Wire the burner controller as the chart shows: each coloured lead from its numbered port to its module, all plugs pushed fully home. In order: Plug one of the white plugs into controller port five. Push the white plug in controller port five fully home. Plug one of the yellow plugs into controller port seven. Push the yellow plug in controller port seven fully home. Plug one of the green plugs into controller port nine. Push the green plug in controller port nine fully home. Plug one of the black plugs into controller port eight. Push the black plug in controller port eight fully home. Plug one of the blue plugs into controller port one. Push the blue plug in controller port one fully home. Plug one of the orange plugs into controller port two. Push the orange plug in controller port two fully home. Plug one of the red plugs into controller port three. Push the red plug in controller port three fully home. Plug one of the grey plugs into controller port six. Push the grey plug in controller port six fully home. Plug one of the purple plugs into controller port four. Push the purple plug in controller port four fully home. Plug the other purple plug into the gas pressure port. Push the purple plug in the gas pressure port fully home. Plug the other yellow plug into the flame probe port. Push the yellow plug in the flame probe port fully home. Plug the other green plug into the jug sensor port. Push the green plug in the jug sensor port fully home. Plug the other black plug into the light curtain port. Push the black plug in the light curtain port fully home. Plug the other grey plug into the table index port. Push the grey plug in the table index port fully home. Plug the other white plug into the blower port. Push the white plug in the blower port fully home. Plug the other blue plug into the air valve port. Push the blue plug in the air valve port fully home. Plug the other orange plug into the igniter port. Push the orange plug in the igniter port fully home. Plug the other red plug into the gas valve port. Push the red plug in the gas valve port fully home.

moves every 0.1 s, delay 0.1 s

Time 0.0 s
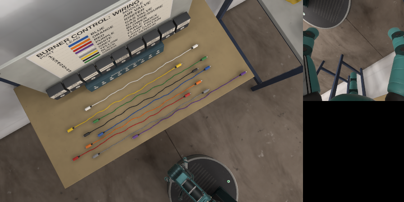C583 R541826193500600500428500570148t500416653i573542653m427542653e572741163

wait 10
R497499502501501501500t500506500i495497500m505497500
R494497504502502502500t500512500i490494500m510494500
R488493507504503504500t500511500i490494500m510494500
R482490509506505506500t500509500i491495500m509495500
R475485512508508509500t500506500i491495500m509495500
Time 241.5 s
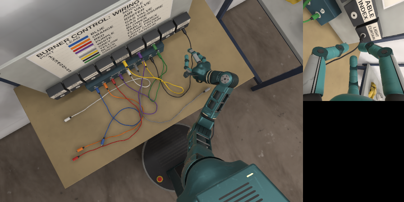C583 R546771338463540584567449554024t500480652i518510653m482510652e552758247

R508517449494525503500
R518525463496530502500
R526532470496533501500
R529535469494534501500
R526538464491533503500
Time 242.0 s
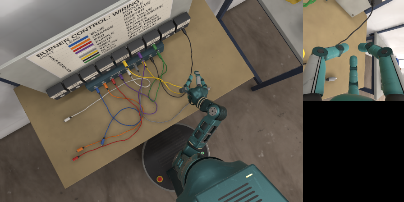C583 R555782316505548588587456519024t500480652i518510653m482510652e537764216

R521540460490532504500
R517541464491530504500
R514540472493527502500
R510534482495521501500
R505525490496514501500
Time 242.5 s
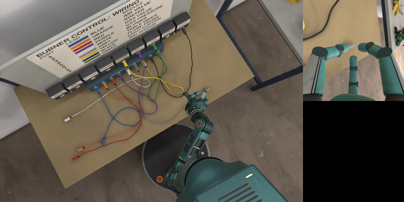C583 R566803298543561567589460478024t500480652i518510653m482510652e527761198

R502514496498507501500
R500505499
hold
hold
R504501506500504500500
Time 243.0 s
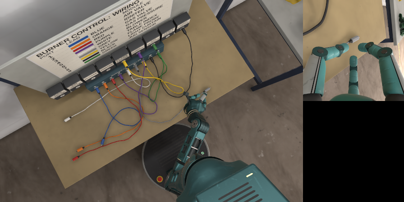C583 R567808296548563561587461471024t500480652i518510653m482510652e528760196

R508504512500509500500
R511506517500514500500
R512508518500518501500
R511510517500517501500
R509512514500513500500
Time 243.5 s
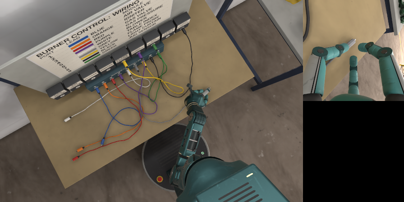C583 R572811303560563549579461453024t500480652i518510653m482510652e533762202

R506514509500507500500
R504514505
R503510502
hold
Rt500497501m499501501
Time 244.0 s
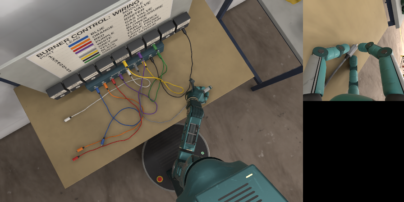C583 R575816307564563544575461446022t500481651i518510653m483510651e535763208

Rt500497502
Rt500500502i497498500m500500502
Rt500502501i495497500m502499501
Rt500503501m503498501
Rt500503500m504498500
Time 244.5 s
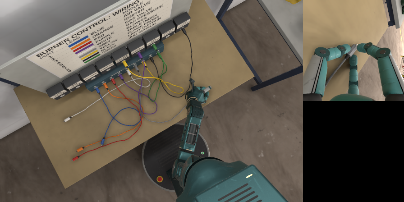C583 R575816307564563544575461446017t500484652i514508653m485509652e535763208

Rt500502499i495497497m504498498
Rt500506497i491495495m508495495
Rt500509495i488493492m512493492
Ri491495495
Rt500509496m512493494
